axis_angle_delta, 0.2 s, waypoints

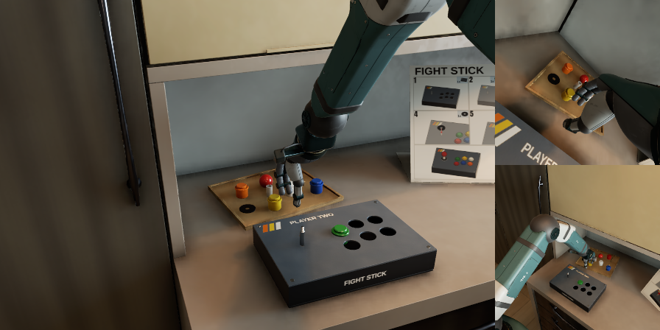R 683 -189 66, -1 0 -100, 95 -31 -1, 42, tips 15 19 125, 24 75 125, 6 76 126. Camera 78 362 519, 73 -53 -42, -60 -80 -4

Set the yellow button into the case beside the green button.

position: 3.2 -0.3 -0.6; rotation: 0.14 -0.89 0.43 0.8; gripper: 4.2; thumb: 0.0 0.0 0.0; index: 0.0 0.0 0.0; middle: 0.0 0.0 0.0
